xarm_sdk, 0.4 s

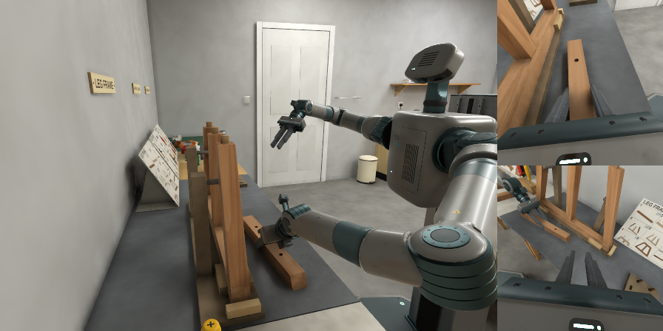R 537 -323 281, 56 53 -64, 72 -70 6, 26. L 608 87 22, 27 -69 -67, -93 -37 0, 47. Base. Camera 664 898 514, 0 -97 -26, -100 0 -1
right.set_servo_cartesian([537.2, -323.0, 280.9, 174.8, -50.1, 49.8])
right.set_gripper_position(170)
left.set_servo_cartesian([608.3, 86.6, 22.2, 179.9, -47.8, -68.4])
left.set_gripper_position(309)
base.move(0.0, 0.0, 0.0)

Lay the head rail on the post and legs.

right.set_servo_cartesian([537.3, -322.9, 280.9, 174.8, -50.1, 49.8])
left.set_servo_cartesian([606.4, 84.7, 65.0, 179.8, -47.8, -68.3])
left.set_gripper_position(244)
